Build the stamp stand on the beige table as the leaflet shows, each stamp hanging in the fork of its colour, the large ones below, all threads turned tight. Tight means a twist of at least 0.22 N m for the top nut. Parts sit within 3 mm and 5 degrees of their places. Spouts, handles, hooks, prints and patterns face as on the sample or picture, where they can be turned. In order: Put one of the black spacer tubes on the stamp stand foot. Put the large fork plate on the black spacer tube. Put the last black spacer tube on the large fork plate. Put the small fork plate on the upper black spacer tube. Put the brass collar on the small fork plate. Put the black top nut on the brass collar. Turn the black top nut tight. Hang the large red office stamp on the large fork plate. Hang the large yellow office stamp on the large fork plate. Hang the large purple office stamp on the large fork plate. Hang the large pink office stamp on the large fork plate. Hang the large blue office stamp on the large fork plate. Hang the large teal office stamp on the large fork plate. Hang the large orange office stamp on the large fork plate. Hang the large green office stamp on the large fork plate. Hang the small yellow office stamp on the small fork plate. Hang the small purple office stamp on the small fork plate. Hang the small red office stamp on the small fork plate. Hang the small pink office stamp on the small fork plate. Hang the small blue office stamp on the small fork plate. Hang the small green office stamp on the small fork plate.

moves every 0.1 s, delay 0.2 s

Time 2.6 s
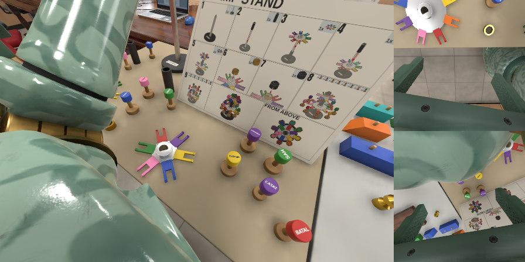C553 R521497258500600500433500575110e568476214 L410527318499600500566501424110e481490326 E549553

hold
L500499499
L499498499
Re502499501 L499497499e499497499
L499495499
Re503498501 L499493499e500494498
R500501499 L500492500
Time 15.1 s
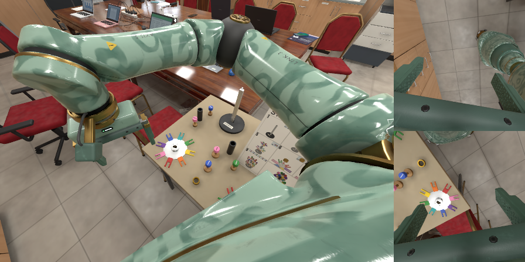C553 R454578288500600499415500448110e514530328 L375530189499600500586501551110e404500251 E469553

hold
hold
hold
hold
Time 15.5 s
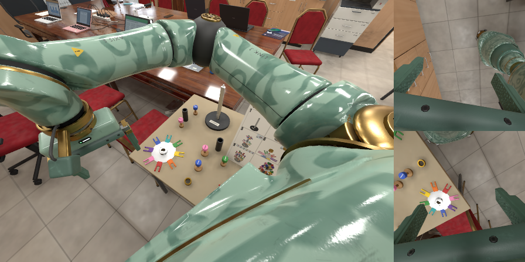C553 R449578283500600499420500440110e505530329 L379530178499600500581501559110e403500243 E463553

hold
R500500499
R500501498498500500500
R499503497496500501500e503501502
R499505495493501501500e506501504
R498506492491501501500e506502504
R497507489488502501500e507506505
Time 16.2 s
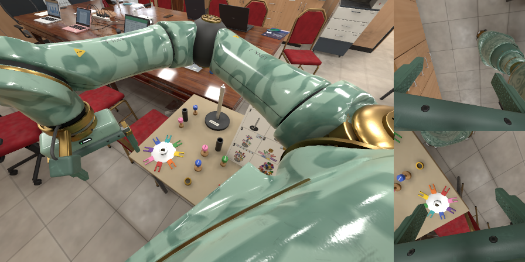C553 R448579283500600496420497440110e505531330 L379530178499600500581501559110e403500243 E463553

R496506487486504502500e509506506
R495506486483506503500e511507507
R493505483480507503500e513509508
R491502482477509504500e512511507
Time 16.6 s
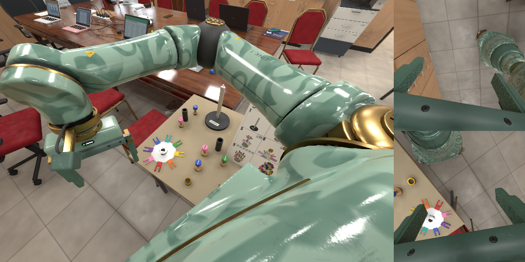C553 R447582278497597477417485446110e508532331 L379531178500600500581501559110e403500243 E463553

R487498482475513504500e513511507
R484495485473517504500e516511508
R479491489471520504500e517511508
R475487496470524504500e517512507
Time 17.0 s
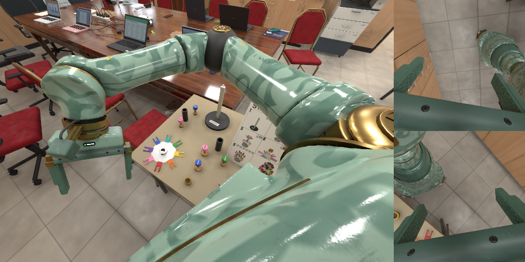C553 R442583270486584447412465468110e513536334 L379530178500600500581501559110e403500243 E463553

R470485506469528503500e519513507
R466484518469532503500e521513507
R465486532469536502500e521514506
R465491547470539500500e522513506
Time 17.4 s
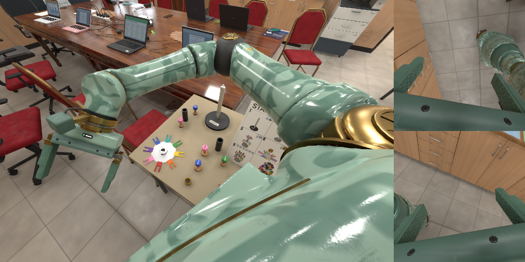C553 R430577271458554427411458519110e520541337 L379530178499600500581501559110e403500243 E463553

R468499561471542498500e522513505
R475508574473545497500e522513504
R486518584475546495500
R498528592478546493500
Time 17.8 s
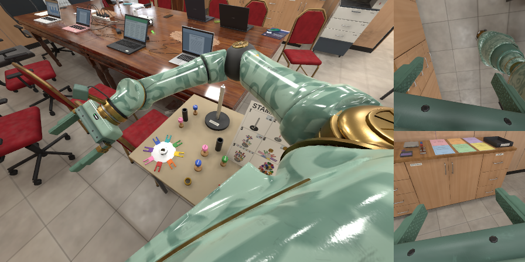C553 R416575292420527446441481578110e528546339 L379530178500600500581501559110e403500243 E463553

R511538594480546492500e522510502
R525545592483546490500e521511501
R540552587485545488500
R551553578488542487500
